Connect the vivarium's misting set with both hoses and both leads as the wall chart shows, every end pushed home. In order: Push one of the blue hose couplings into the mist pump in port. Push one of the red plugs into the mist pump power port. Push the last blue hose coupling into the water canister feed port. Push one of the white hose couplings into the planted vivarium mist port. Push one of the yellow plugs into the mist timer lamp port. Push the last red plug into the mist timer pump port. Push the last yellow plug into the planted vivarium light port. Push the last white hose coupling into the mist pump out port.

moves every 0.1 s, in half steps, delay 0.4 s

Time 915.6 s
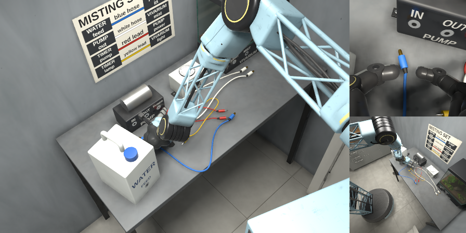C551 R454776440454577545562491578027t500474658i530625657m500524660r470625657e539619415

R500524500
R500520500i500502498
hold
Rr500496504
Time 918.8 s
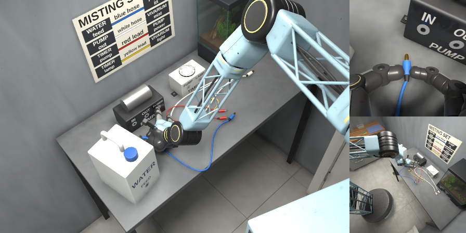C551 R452780442441568543549488586007t500482658i530627654m500513660r470627654e552633419

hold
hold
hold
R502494498
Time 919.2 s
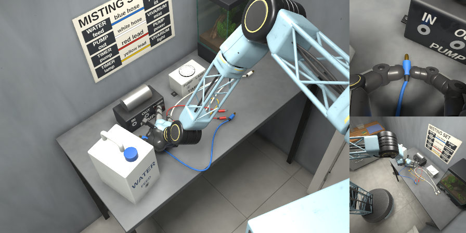C551 R452780442441568543549488586007t500482658i530629653m500513660r470628654e552633419

R502482498493504505500
R502478500491516507500
R498476502489528506500
R491478503487532504500
R491480505489534504500
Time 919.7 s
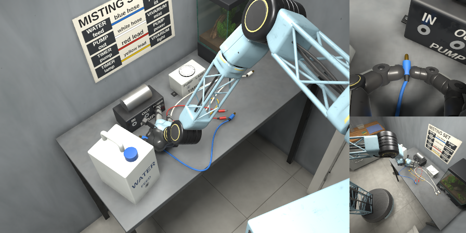C551 R452779442440568542549489587007t500482658i530626655m500513660r470627654e553631420

R493482505491534505500
R493484503491528505500
R496490501495516503500
hold
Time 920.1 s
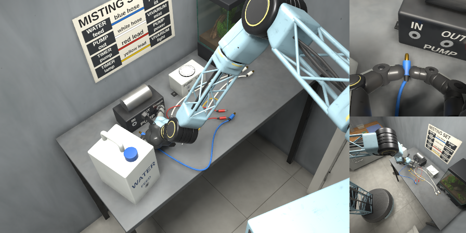C551 R451775442446570547563497578006t500482658i530626656m500512660r470626655e551628419

hold
hold
R490498510
R482498519
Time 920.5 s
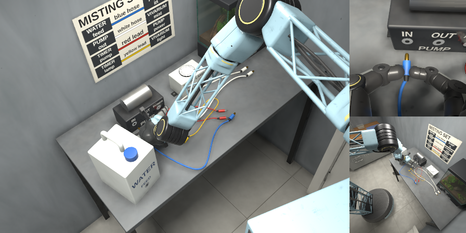C551 R450771443453571553577503564007t500482658i530626656m500512661r470626655e548626418

R480498521
R485498516
R490496512
R492498511498502498500
